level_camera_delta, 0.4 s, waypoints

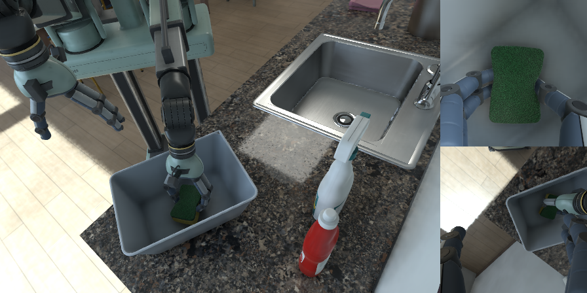R -321 344 377, 0 100 0, 99 0 10, 126, tips 0 -75 146, 12 74 147, -12 74 147. L -162 609 347, -9 94 -33, -97 0 26, 45, tips 0 32 146, 12 -30 147, -12 -30 147. Camera 639, -10 75 65, 99 13 0

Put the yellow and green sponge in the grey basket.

R500500500 L500500500500500500533t500517500i500482500m500482500
